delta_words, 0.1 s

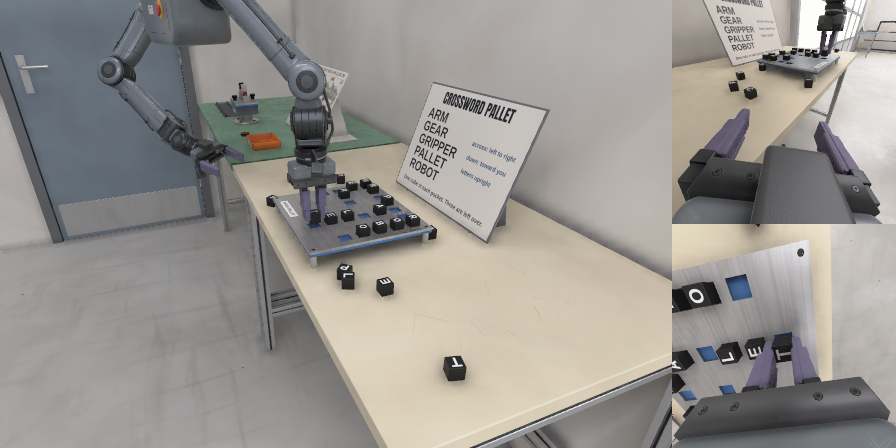R -57 411 882, 0 100 0, -93 1 -37, 24. L -345 430 1297, 82 18 -55, -58 18 -80, 94. Base. Camera 1324, -1 45 89, 100 2 0

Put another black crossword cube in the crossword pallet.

R down 4 tipaway 0 close 9 L right 0 B500500500
